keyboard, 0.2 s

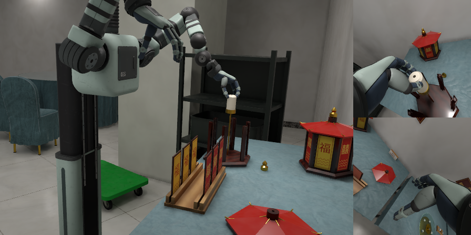R -39 28 774, 0 100 0, 93 0 -37, 81, tips 13 -10 103, 18 89 104, 3 90 105, -11 90 102. L 242 199 1325, 19 91 -36, -93 5 -36, 29, tips 13 -19 104, 17 -60 105, 3 -62 105, -10 -55 102. Base. Camera 487, 1 22 97, 100 -4 0

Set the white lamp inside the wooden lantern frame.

L> a1 f28 x15
